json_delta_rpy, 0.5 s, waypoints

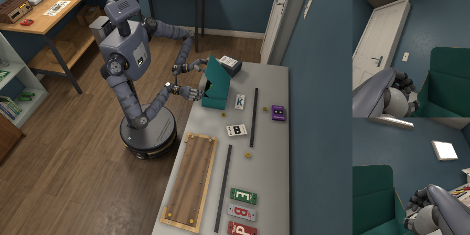R 540 -45 127, 91 35 -24, 42 -68 60, 22, tips 16 29 124, 21 67 125, 4 66 125, -13 67 122, -27 67 109. L 515 174 127, 96 -13 -24, -25 -75 -61, 22, tips 16 -29 124, 21 -66 124, 4 -66 125, -13 -66 121, -28 -67 109. Base. Camera 836 -947 1135, -29 53 -80, 92 39 -8

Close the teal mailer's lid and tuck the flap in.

{"right": {"position": {"x": -17.5, "y": -15.2, "z": 11.6}, "rotation": {"roll": -5.9, "pitch": 2.2, "yaw": 2.8}, "grip": 0.22, "thumb": {"thumb_x": -0.3, "thumb_y": 0.1, "thumb_z": 0.0}, "index": {"index_x": 0.1, "index_y": -1.7, "index_z": 1.0}, "middle": {"middle_x": 0.0, "middle_y": -1.5, "middle_z": 0.1}, "ring": {"ring_x": 0.0, "ring_y": -0.7, "ring_z": -0.4}, "little": {"little_x": 0.0, "little_y": 0.3, "little_z": 0.0}}, "left": {"position": {"x": -20.9, "y": 10.3, "z": 11.6}, "rotation": {"roll": 4.9, "pitch": 3.5, "yaw": -3.0}, "grip": 0.22, "thumb": {"thumb_x": -0.7, "thumb_y": -0.2, "thumb_z": 0.0}, "index": {"index_x": 0.0, "index_y": 1.2, "index_z": 0.1}, "middle": {"middle_x": 0.0, "middle_y": 0.3, "middle_z": -0.1}, "ring": {"ring_x": 0.0, "ring_y": 0.2, "ring_z": 0.0}, "little": {"little_x": 0.2, "little_y": -0.7, "little_z": 0.0}}}
